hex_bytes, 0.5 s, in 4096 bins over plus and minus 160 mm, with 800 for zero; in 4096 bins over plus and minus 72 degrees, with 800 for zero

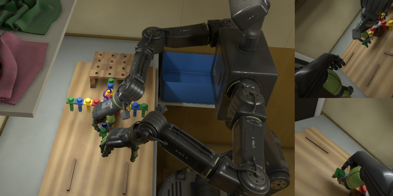R -106 1039 949, -1 100 0, -100 -1 2, 11, tips 15 28 125, 16 64 126, 7 45 63, -10 43 56, -22 42 51. L -27 931 750, 0 100 -2, 89 -1 -46, 66, tips 15 -6 124, 21 -87 125, 4 -87 125, -13 -87 121, -27 -87 110. Base. Camera 1161, 4 67 74, 100 -6 0

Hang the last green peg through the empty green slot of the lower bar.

6527D453680080080080D7FF6D48027FF93B8017F47ED8868047E08528077E685D800800800800800800500800800800800800800800800800800800800800800800800800800
